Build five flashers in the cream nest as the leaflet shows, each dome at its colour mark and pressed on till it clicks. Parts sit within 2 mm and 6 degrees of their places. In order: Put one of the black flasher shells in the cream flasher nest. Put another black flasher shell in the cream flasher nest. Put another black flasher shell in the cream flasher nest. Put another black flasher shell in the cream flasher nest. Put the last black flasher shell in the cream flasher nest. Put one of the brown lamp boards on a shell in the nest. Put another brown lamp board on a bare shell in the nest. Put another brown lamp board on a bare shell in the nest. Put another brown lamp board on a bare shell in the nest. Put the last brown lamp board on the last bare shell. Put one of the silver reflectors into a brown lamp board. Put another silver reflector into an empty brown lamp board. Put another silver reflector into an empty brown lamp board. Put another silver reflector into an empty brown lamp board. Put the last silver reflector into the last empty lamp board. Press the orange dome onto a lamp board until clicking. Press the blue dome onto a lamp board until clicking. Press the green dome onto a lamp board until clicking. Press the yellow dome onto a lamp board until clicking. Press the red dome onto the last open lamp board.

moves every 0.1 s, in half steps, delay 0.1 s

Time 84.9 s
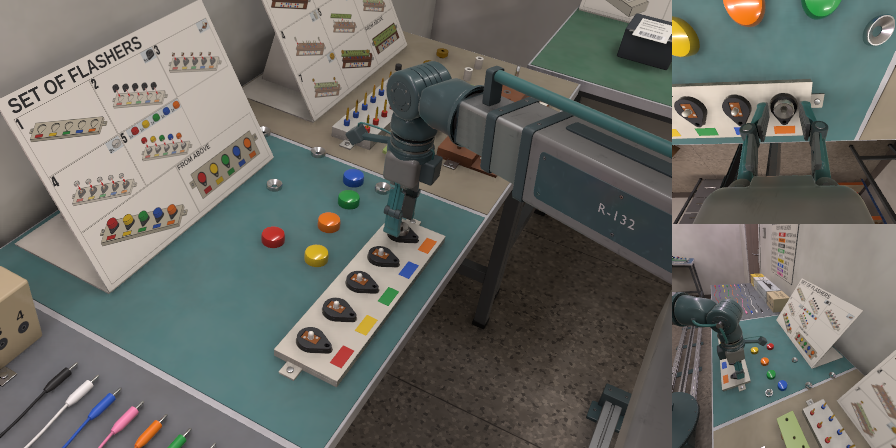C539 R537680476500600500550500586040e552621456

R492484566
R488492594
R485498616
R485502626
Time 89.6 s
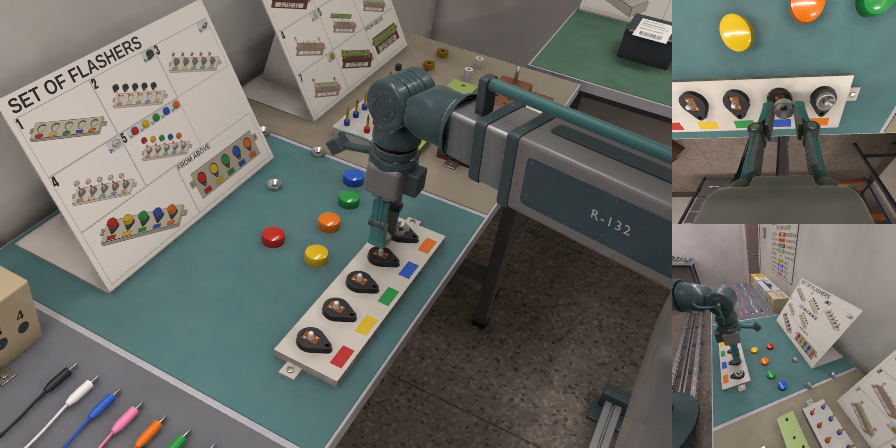C539 R530677462500600500550500586026e547618444

hold
hold
R500508500
R502516499
R500522500
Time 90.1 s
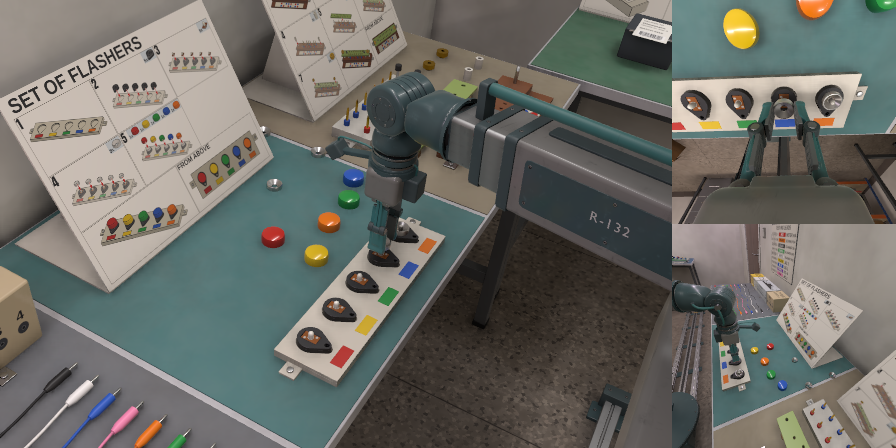C539 R530678461500600500550500586026e547619443

R500522500
R500518500
R500514500
hold
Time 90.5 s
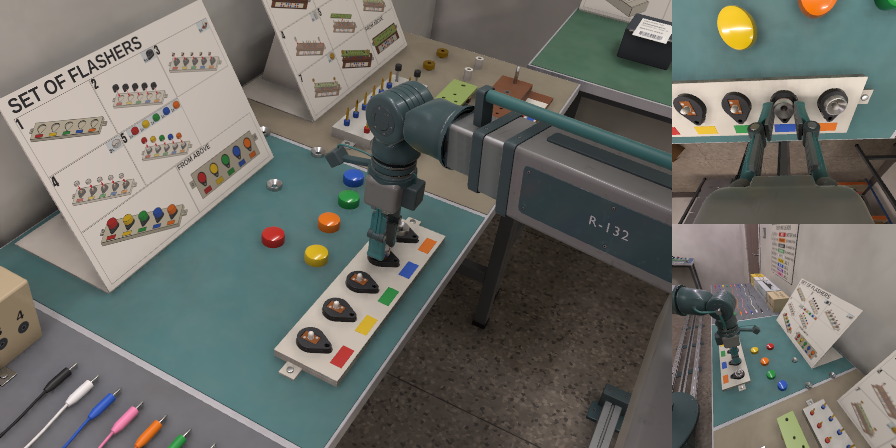C539 R530681461500600500550500586026e547621443

hold
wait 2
R500502500500500500514
hold
hold
